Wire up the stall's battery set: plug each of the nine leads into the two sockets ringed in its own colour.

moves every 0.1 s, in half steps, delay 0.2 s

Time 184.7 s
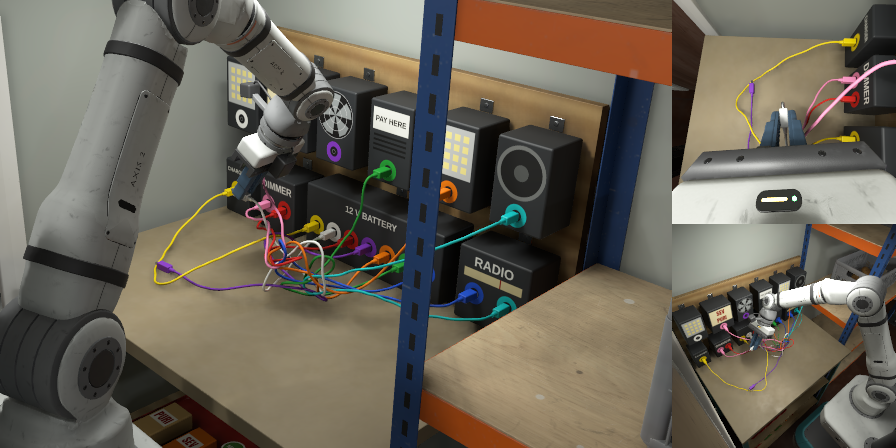C523 R468629587456584532559500581012e458536494

hold
hold
hold
R499496502500502500500
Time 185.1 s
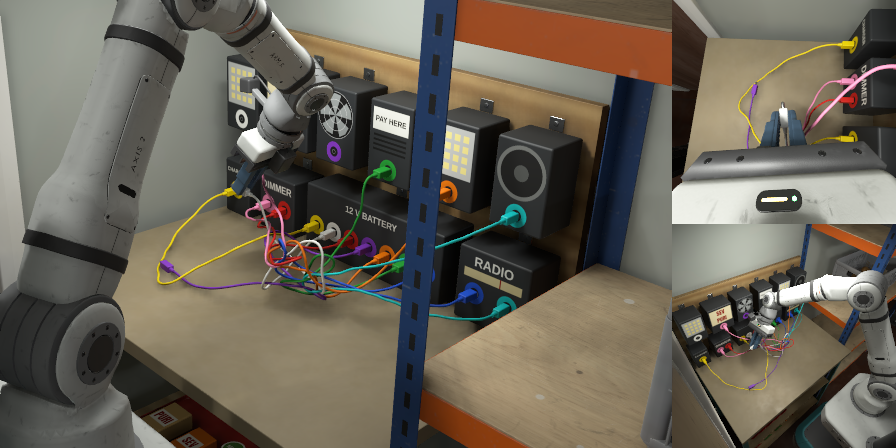C523 R468628587456584532559500581012e458533495

R486492515498516499500
R470484530497532498500
R453478545498546496500
R446474555496556495500
R445472559495564496500
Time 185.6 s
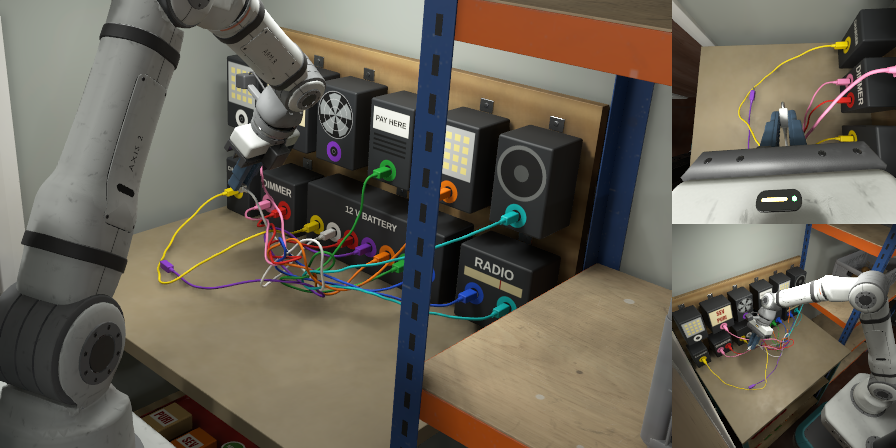C523 R465626590460585536567500574012e456532494

R449472561495566496500
R457474560496566499500
R465476559496566499500
R475480556496568499500
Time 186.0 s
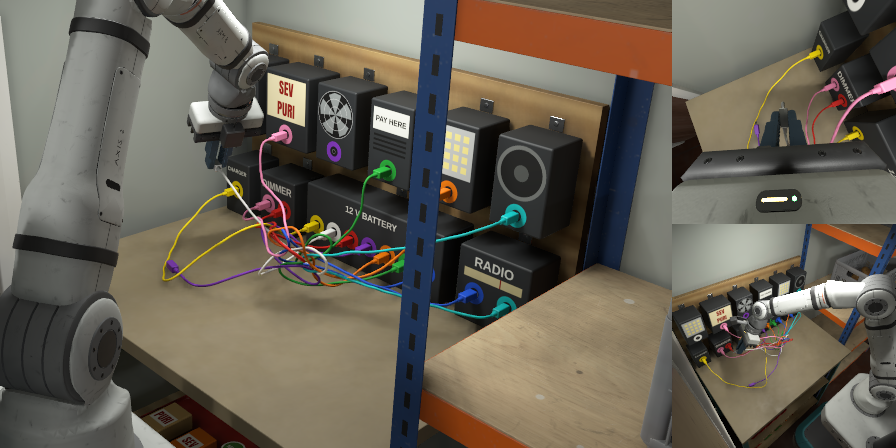C523 R455621601481587546592500540012e446529493

R482480557496568499500
R489482557496568502500
R497482558496570502500
R504486561496570502500
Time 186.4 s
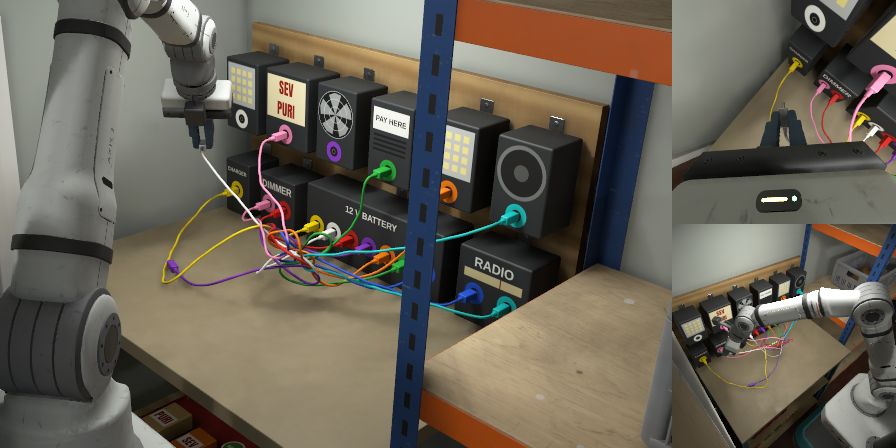C523 R449617613503589546600500494012e439532499

R512488564497568500500
R524494568499560502500
R533498570499548502500
R537504561500530503500
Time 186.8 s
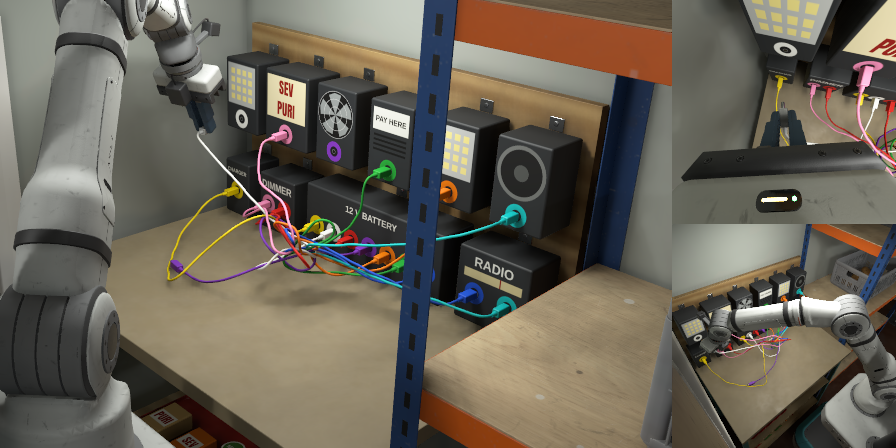C523 R449614625522590537586500449012e435542512

R535508547500514503500
R522504524
R508500509500502500500
hold
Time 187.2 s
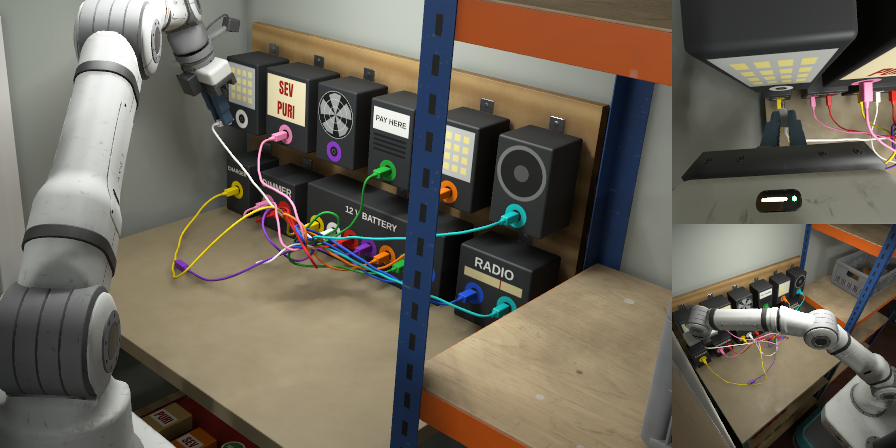C523 R456615637529591530572500430012e436557526

hold
R500500500
hold
hold
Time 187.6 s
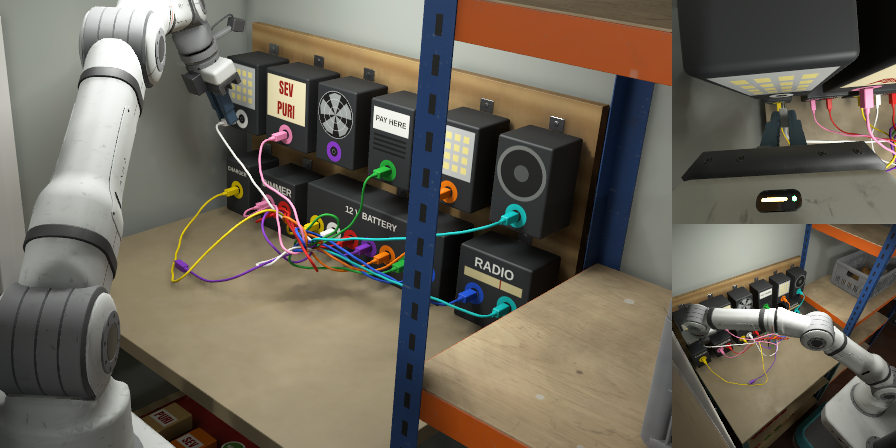C523 R457615638530591530571500430012e437559528

hold
R500500503
R502500507503500500500
R504500508
R505500506
R508500509
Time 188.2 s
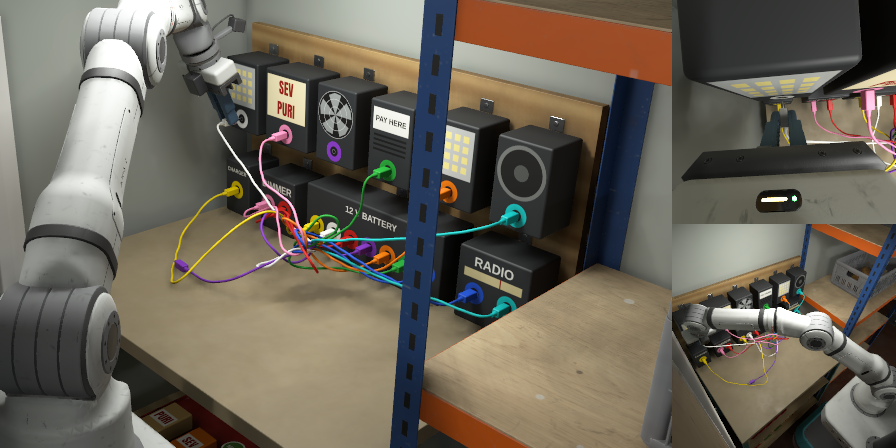C523 R458615639530590531571501430012e437559528

R509500512
R509500512
R512498514
R515498516
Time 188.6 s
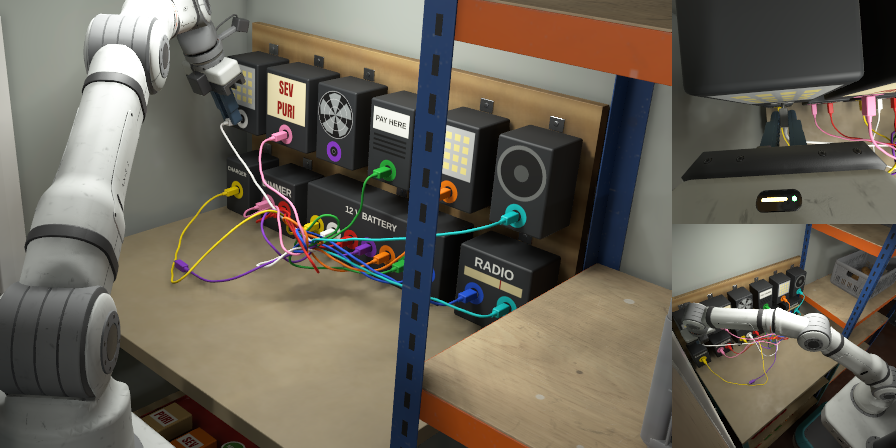C523 R459615641530591531571501430012e438561530

R517498518
R517498518
hold
hold
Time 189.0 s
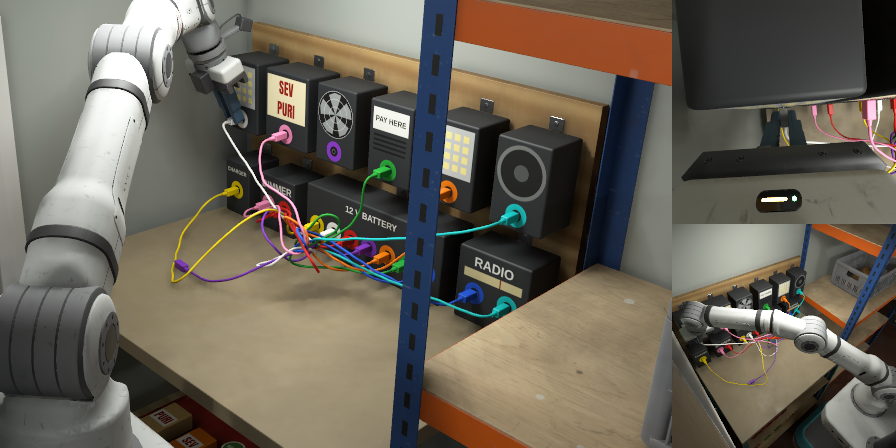C523 R460615642529591529571500430012e439565532

R504498505
R498500499504500498514
hold
hold
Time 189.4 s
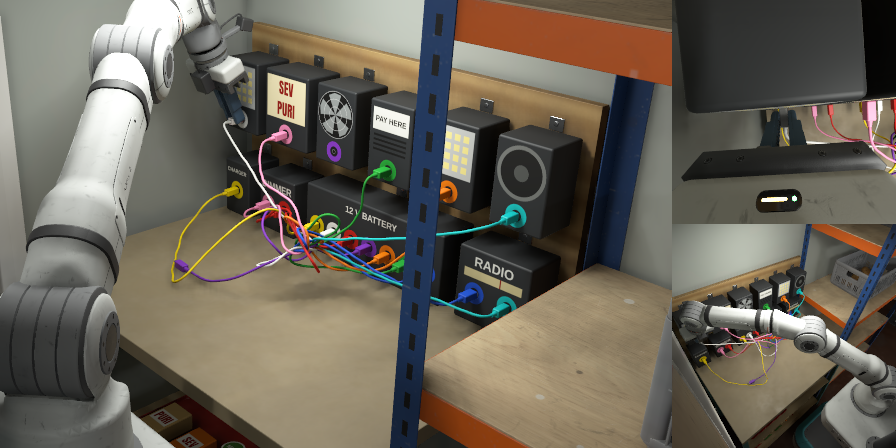C523 R460615642529591530571501429012e439565532

R498498499
R497494498
R485476486
R470460470
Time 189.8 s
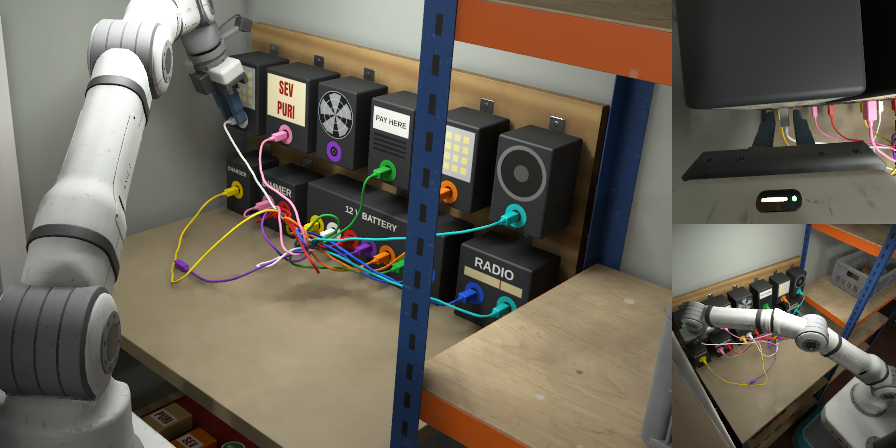C523 R460615642529591531571501429026e438563531

R443468439500496500500
R425490413501490498500
R430508400501470498500
R450516400501448498500
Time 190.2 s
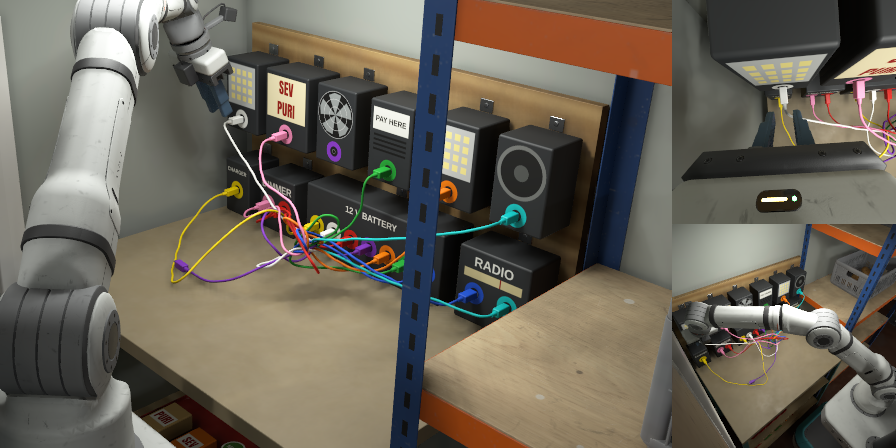C523 R452610633529590531572501431026e435554524

R474520408501434498500
R489520419501430498500
R497520428502428501500
R502520431502428501500
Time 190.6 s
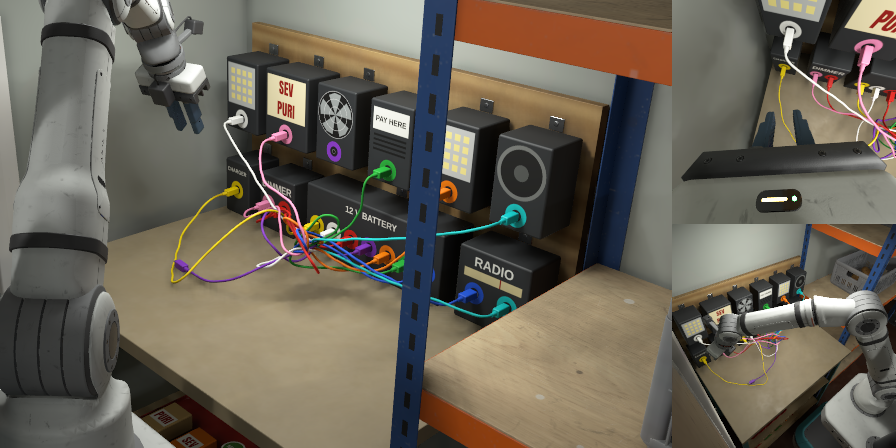C523 R443612614517589542592500462026e433534503

R502522434503428500500
R501526436503430500500
R501536436504430501500
R503548437503430502500
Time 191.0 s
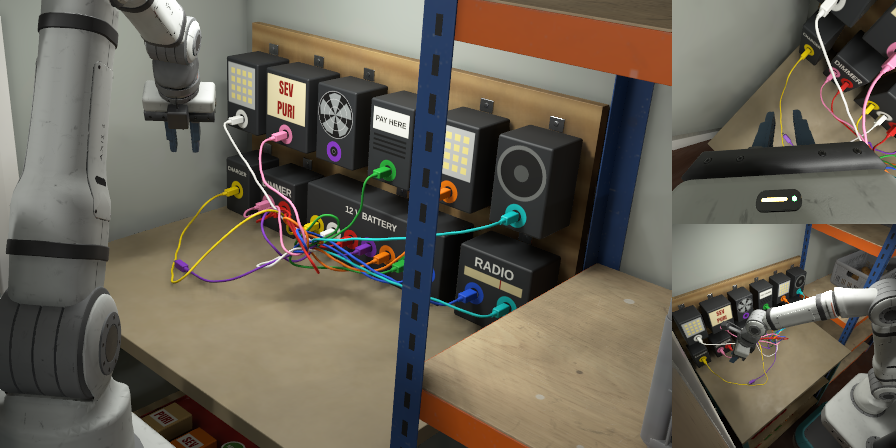C523 R443617600494588547599500511026e438527489

R501574443502438501500
R499600454502450501500
R499616469502466501500
R500614483502480501500
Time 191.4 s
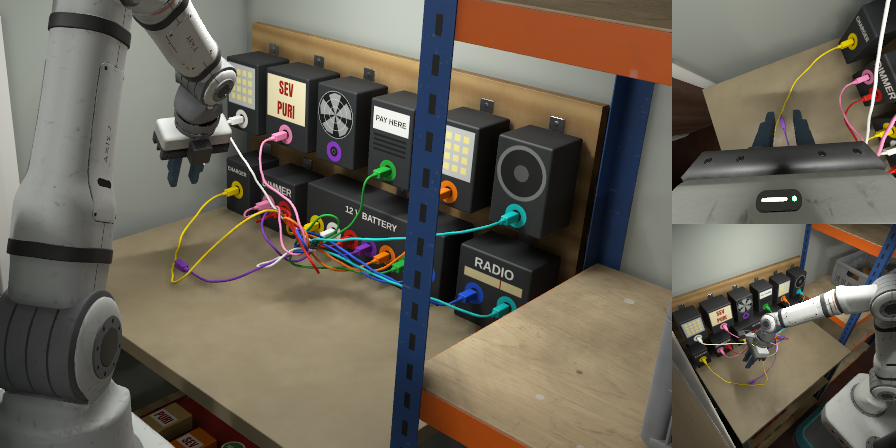C523 R443629588473587542585500553026e442526487

R499598492
R499576494
R500544497501498498500
hold
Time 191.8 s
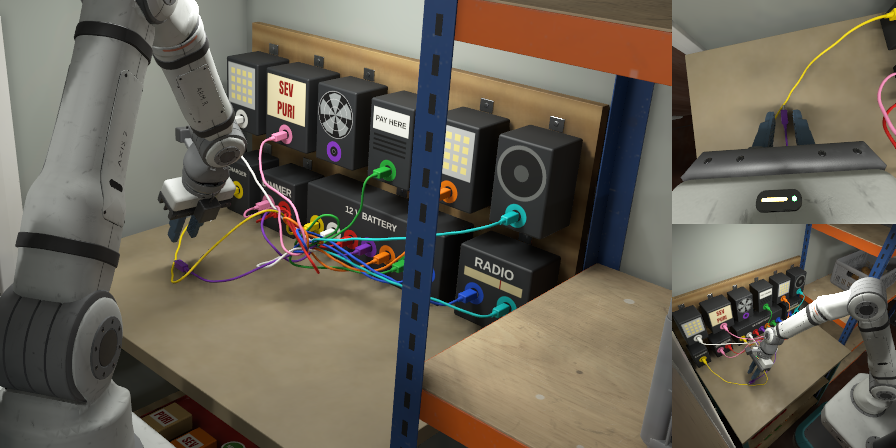C523 R443651585468586539578501563026e447532498

hold
R500498500
R500500500500500500493
R499516502500502500500
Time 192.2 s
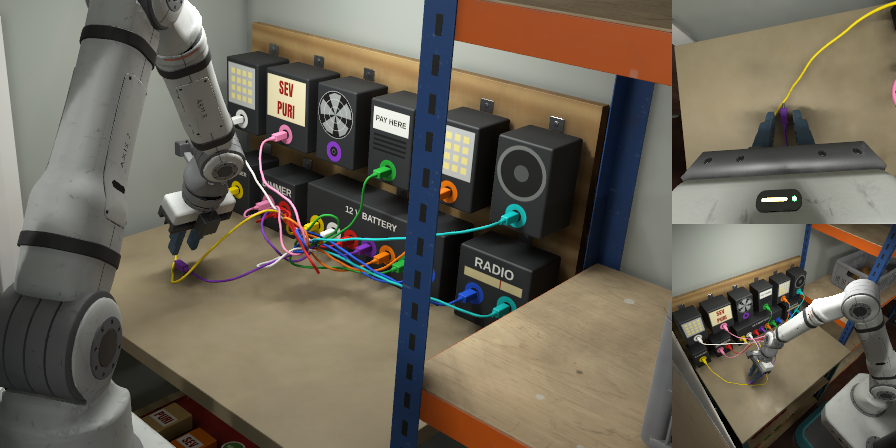C523 R443655584468586539577500564026e448534501

R496534505500506500500
R496542505
R498536503
R500520500
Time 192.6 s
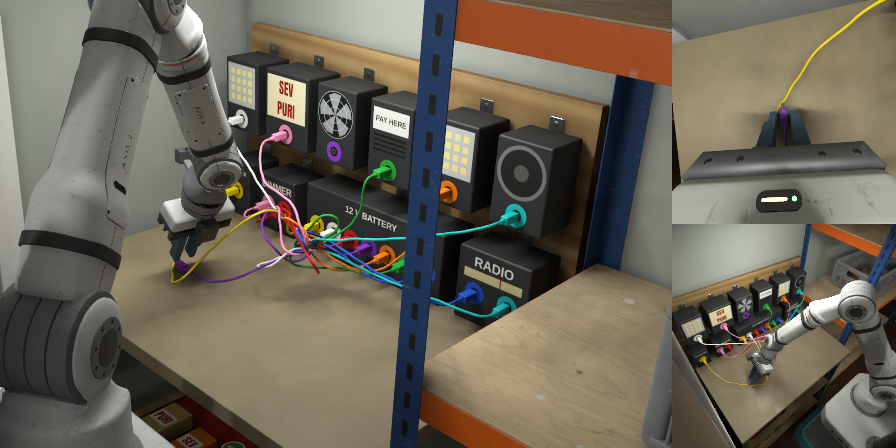C523 R443659585469586540579500562019e448536503

R500508500
hold
R500500500500500500482
hold
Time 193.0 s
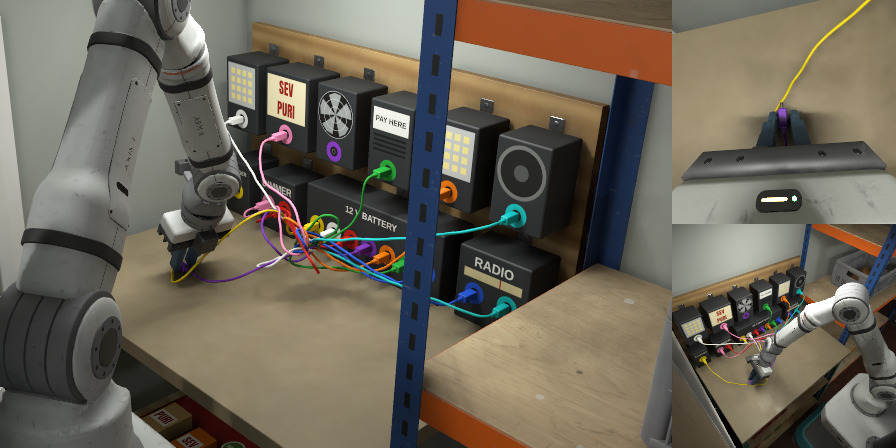C523 R443663585469586540579500562019e448538507

hold
hold
R500498500
R500488500
R500474500
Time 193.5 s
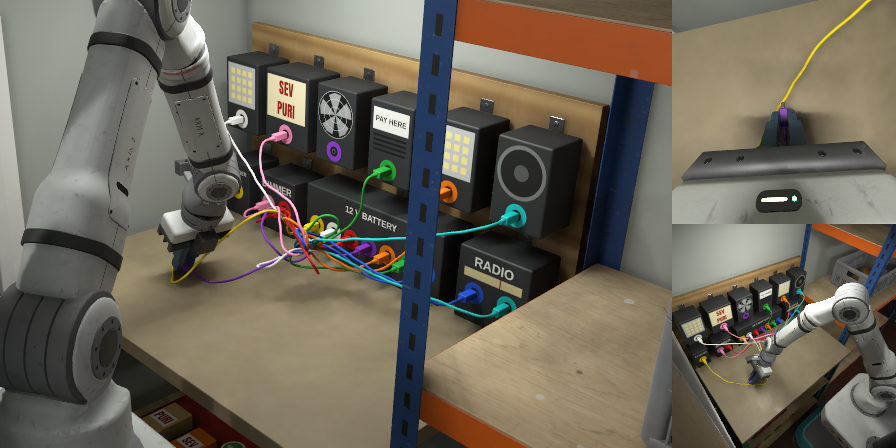C523 R443663585469586540579500562012e448538507

R500460500
R498450499
R498456499
R500470500
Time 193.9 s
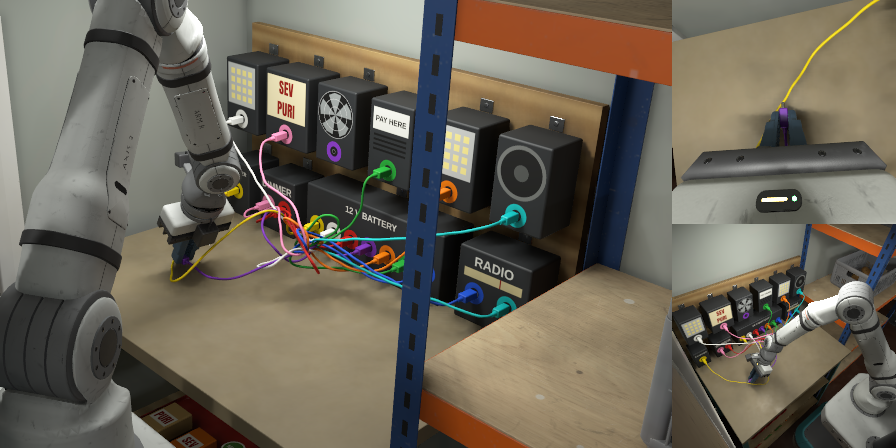C523 R443659585469586540579500562012e448536504

R500486500
R500494500
hold
hold
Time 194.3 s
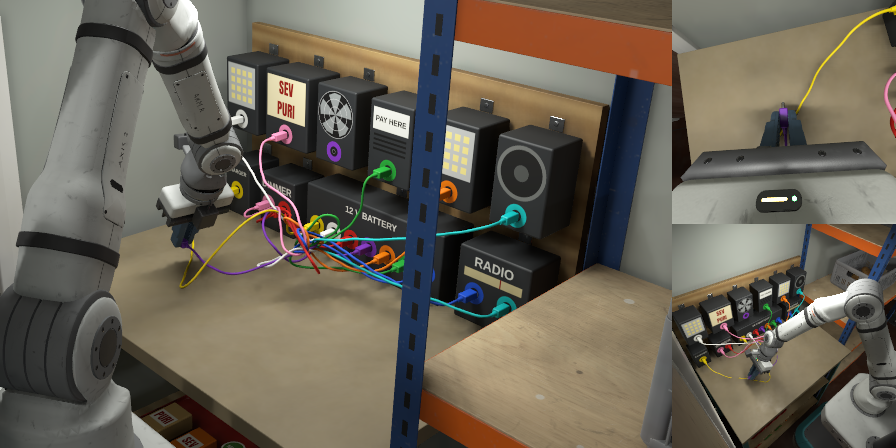C523 R443652585469586540579500562012e447533500

R510474500498512499500
R518442499498526499500
R528404499498540499500
R538386499497550498500
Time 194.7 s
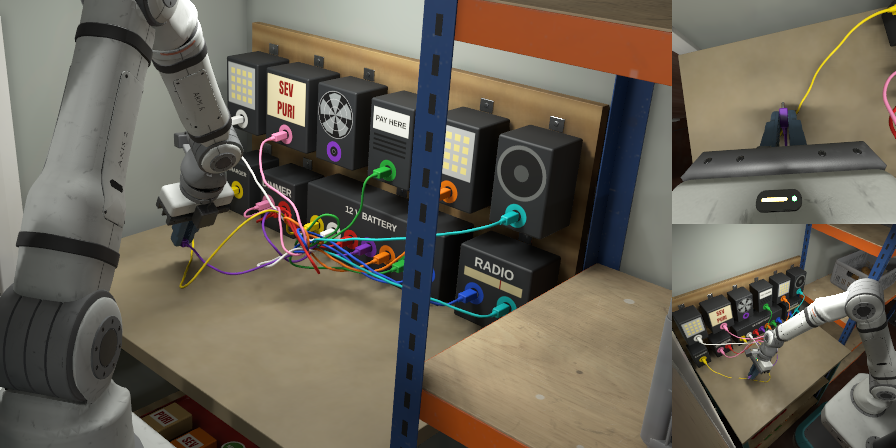C523 R443650585470587540580500560012e446532499

R553382503497560498500
R566392502498566499500
R579416505500572500500
R588440506500574500500
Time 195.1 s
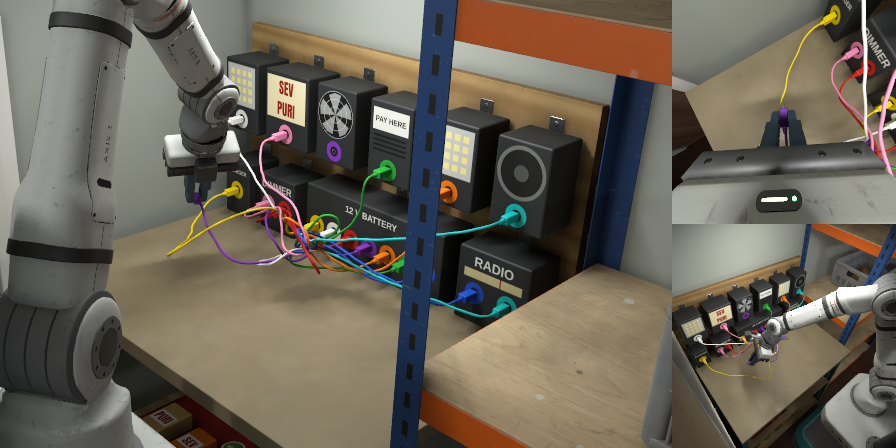C523 R451629585486588546595500530012e443524483

R595464507503574500500
R602478507503574500500
R607488508504572498500
R608492514504570498500
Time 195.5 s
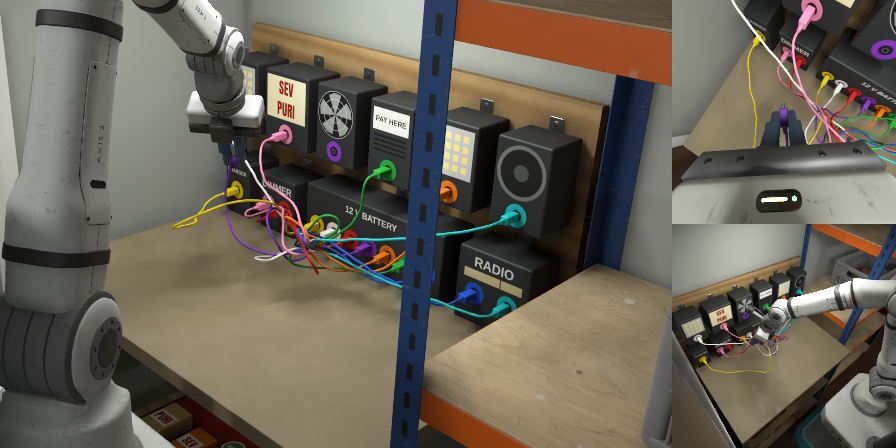C523 R468615586510587548598500480012e442522477

R601498526504558498500
R591504536502542497500
R571510539501524498500
R551510536
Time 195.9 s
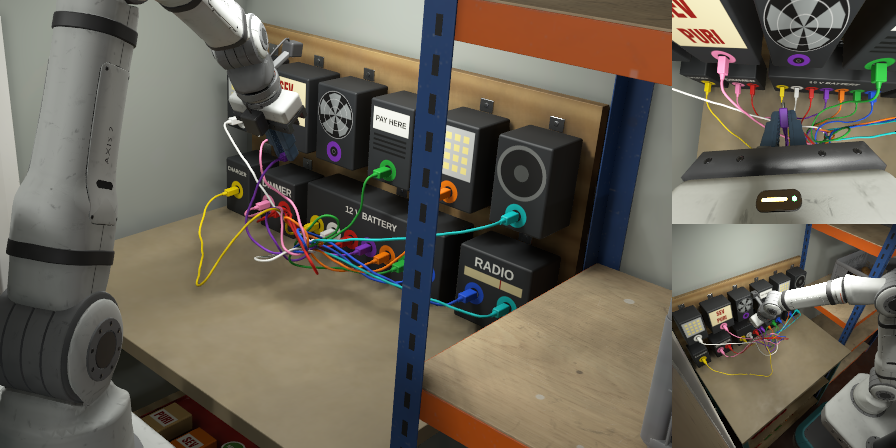C523 R490613589531586541578501438012e446525484

R526506522
hold
hold
R500500497500502500500
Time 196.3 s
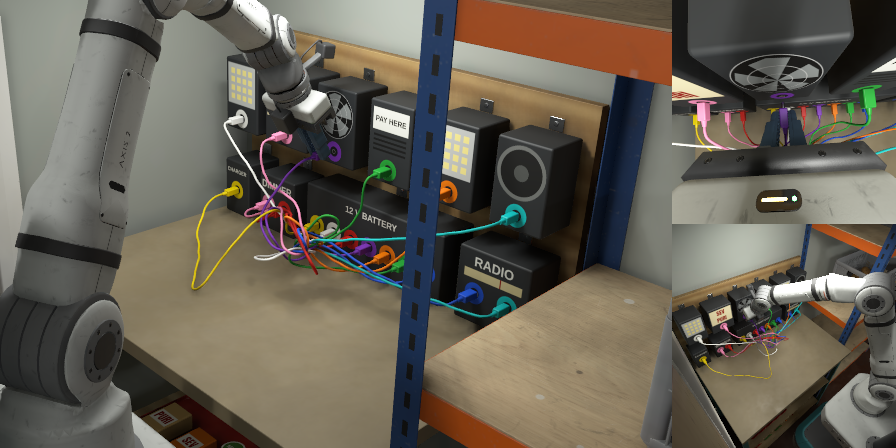C523 R501615596536586537571501430012e451530493

hold
R500500500
hold
R504500505
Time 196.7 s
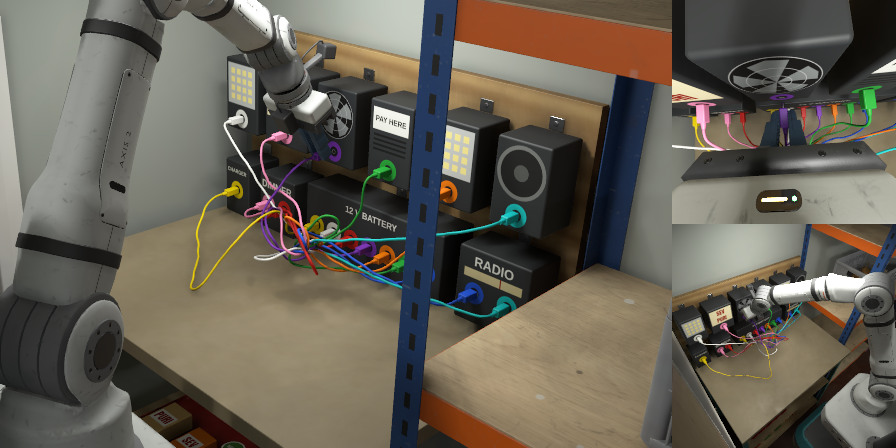C523 R501615596536586537571501429012e451530493

R510502510499500502500
R513502512
R512500511
R512498511
R516500515
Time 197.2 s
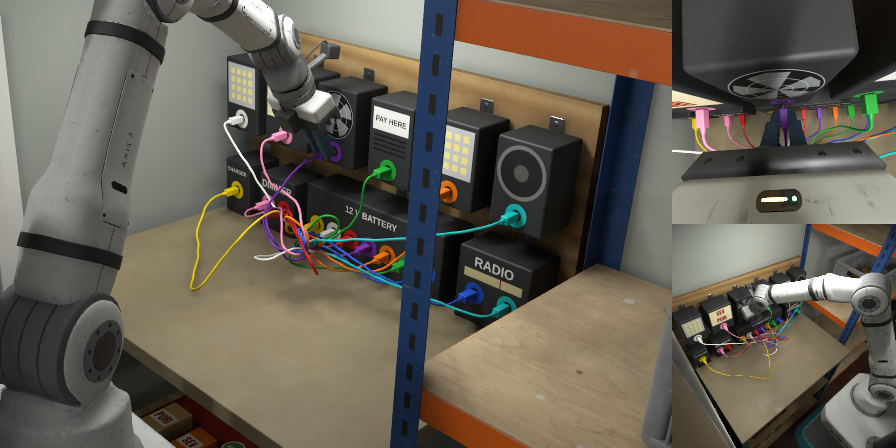C523 R502615598535586536571501429012e452531495

R518502516
R520502517
R518502516
hold
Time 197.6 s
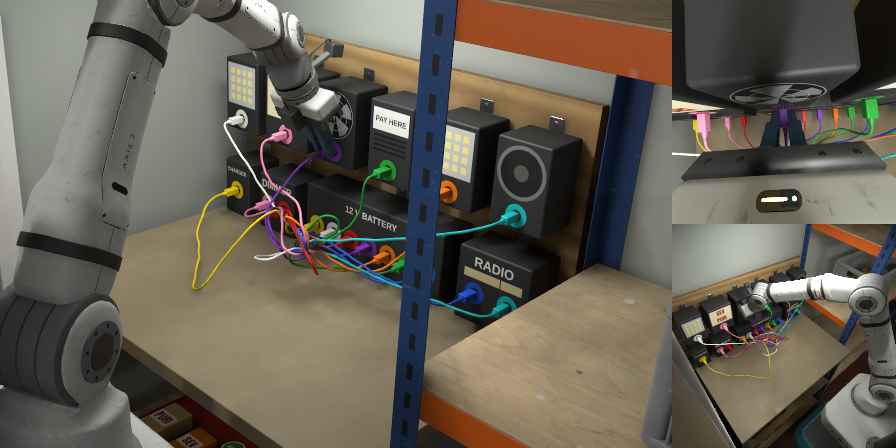C523 R503615599535587536571501429012e453532496

hold
R506502505
R501502498502502497514
R500502497
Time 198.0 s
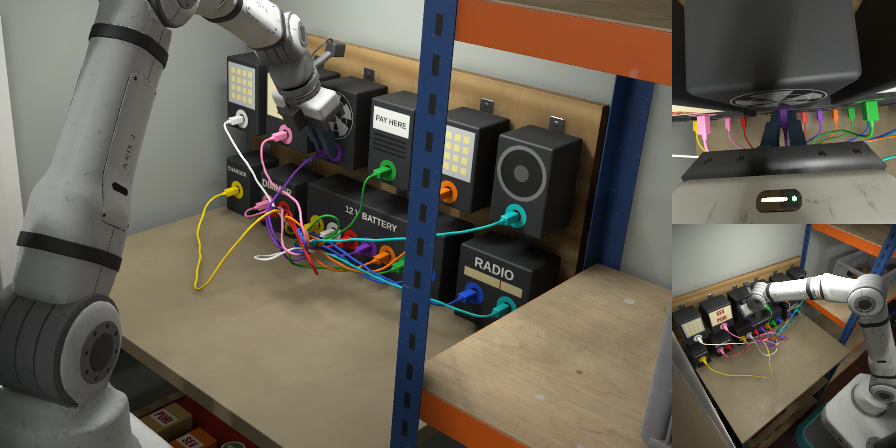C523 R504615599534587536571501429012e453533497

hold
hold
hold
hold
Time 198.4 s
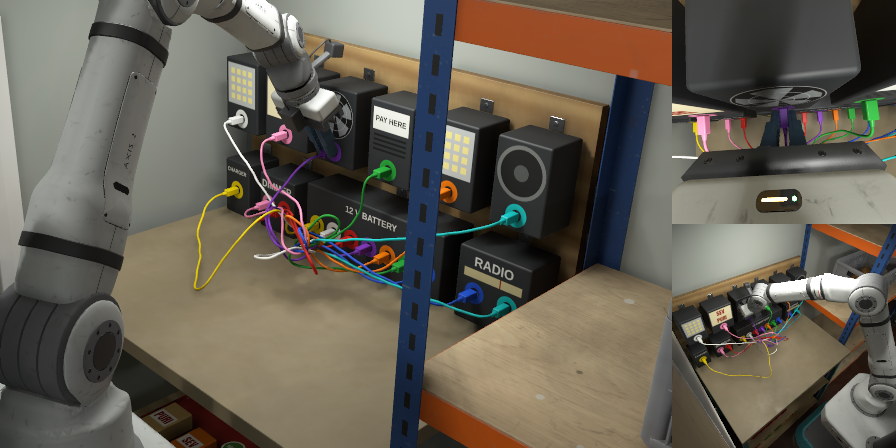C523 R504615599536586537570501429012e453532496

hold
hold
R497496498
R487478488
R473462472
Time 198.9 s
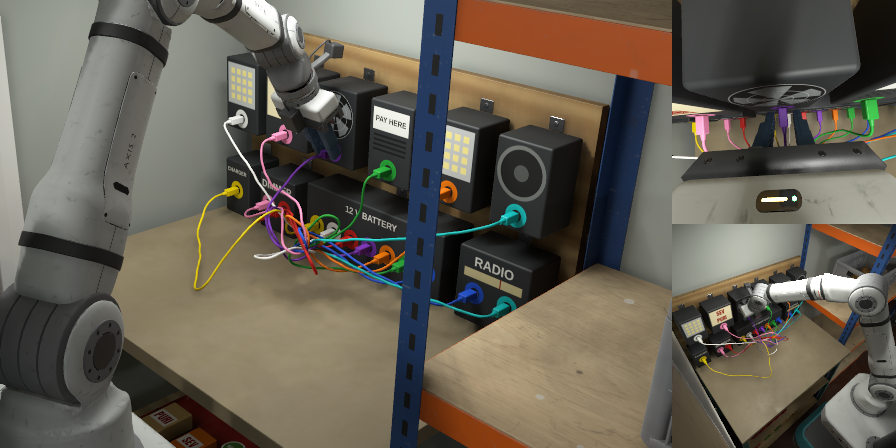C523 R504615599536586536570501429026e453532496

R448468446
R428486423
R420492407504498495500
R425488401507498490500
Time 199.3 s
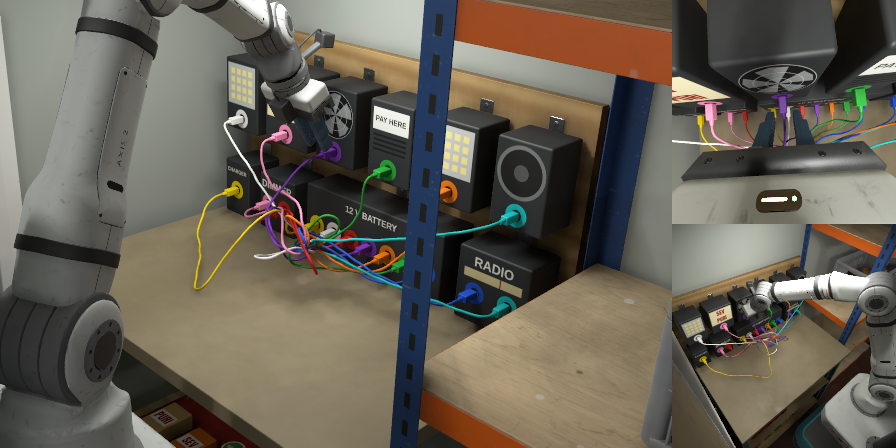C523 R498610593536586536570501429026e449528489

R437482397512498487500
R450480404515498484500
R465480423514498485500
R477484445510500490500
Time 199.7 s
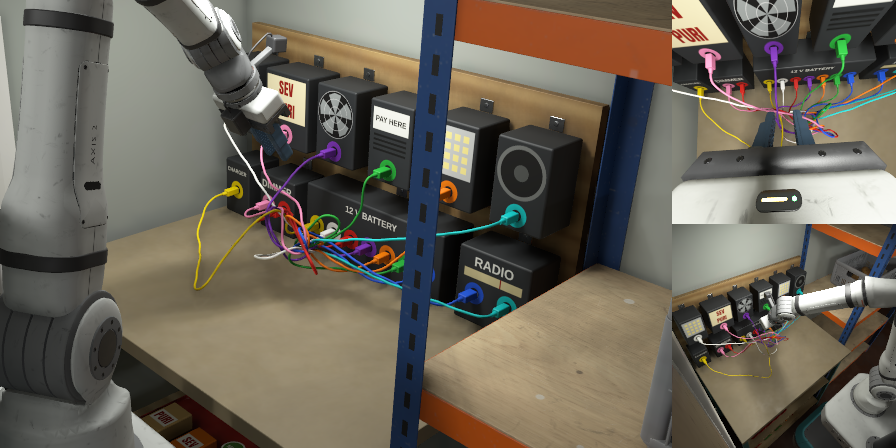C523 R483608574541581541571500430026e440519468

R489492472506500495500
hold
hold
hold
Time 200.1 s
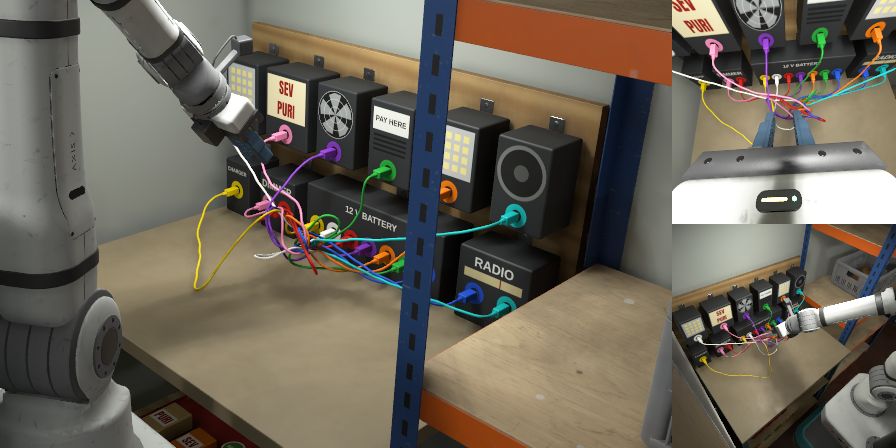C523 R478604561547574548572500430026e435517452

hold
hold
hold
hold
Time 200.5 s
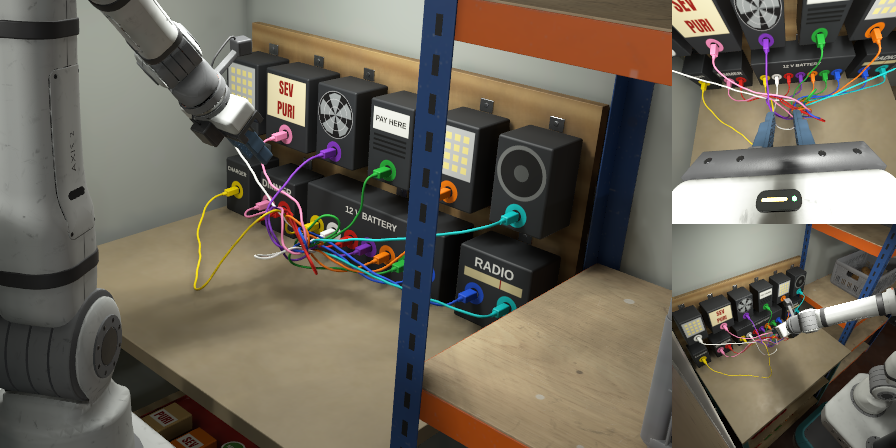C523 R478604561547574548572500430026e435517452

hold
hold
hold
hold
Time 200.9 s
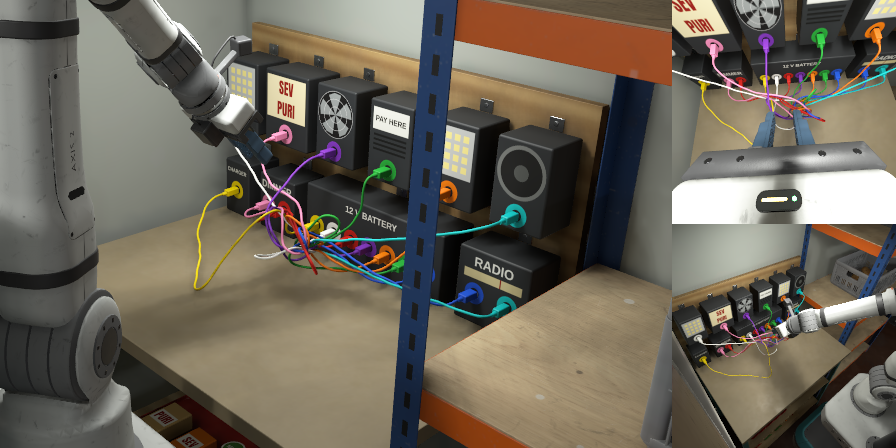C523 R478604561547574548572500430026e435517452

hold
hold
hold
hold
